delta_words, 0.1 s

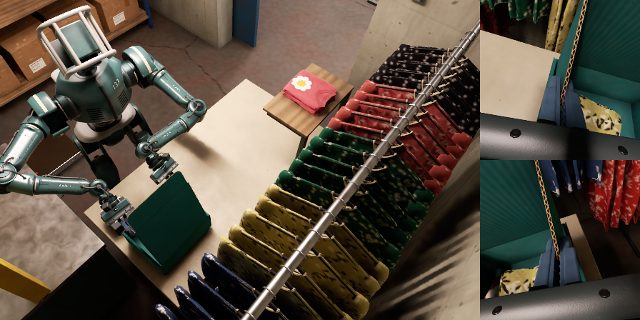R -364 1269 482, 61 49 -62, -72 2 -69, 3. L -205 1277 679, 69 51 -51, -59 -1 -81, 3. Base. Camera 1501, 2 84 54, 100 -3 0

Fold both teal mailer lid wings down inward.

R left 3 down 4 tipnear 1 cw 1 tipright 1 open 1 L left 2 down 3 away 2 tipnear 1 tipright 1 open 1 B500500500
